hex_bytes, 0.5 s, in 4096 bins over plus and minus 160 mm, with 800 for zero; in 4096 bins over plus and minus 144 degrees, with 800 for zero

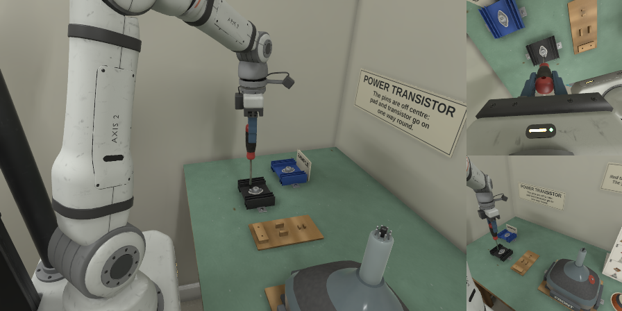R 47 322 719, 0 100 -1, -2 -1 -100, 31. Camera 1285, -1 47 88, 100 1 0

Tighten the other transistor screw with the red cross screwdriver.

7F47EB7FD7F880248FCD9
